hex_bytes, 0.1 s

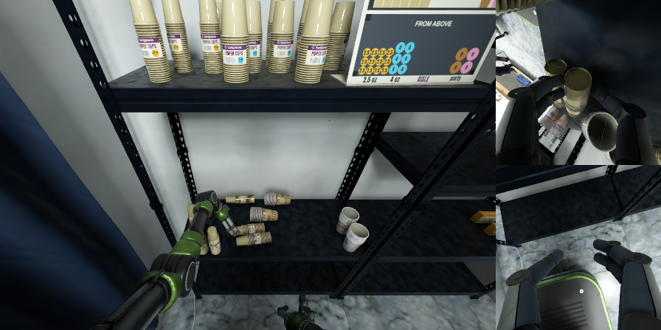R 172 845 213, 12 84 52, 98 -3 -18, 44, tips 0 -31 145, 12 30 146, -12 31 146. L -63 831 539, 57 75 -34, -15 50 85, 34, tips 0 25 145, 12 -27 146, -12 -27 147. Base. Head 0 38. Camera 1436, 0 62 79, 100 0 0

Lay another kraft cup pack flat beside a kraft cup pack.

800800800800800800A5E8008008008008008008008008007D67D37B6800800800D88800800800800800800800800800800800800800800
